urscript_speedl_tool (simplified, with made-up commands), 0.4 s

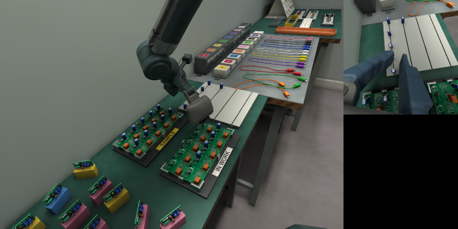R 45 359 600, 42 75 52, 56 24 -80, 18. Base. Camera 424, -5 59 81, 100 9 0

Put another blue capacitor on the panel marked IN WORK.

speedl(in_tool([0.020, -0.058, 0.052, 0.25, 0.54, -0.91]), a=5)
rq_move(204)
set_base([0.000, 0.000, 0.000])
